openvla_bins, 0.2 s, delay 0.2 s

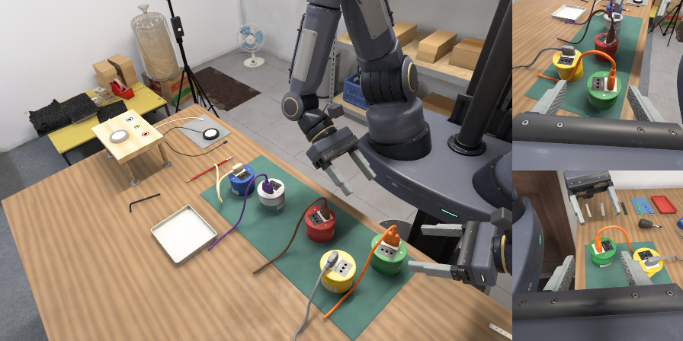R 226 25 734, 55 81 -22, -79 42 -45, 67. L 326 151 654, -70 8 71, 55 -58 61, 89. Camera 709, -11 -72 -68

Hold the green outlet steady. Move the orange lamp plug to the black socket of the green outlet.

136 150 126 138 110 113 155 130 134 137 125 139 120 207
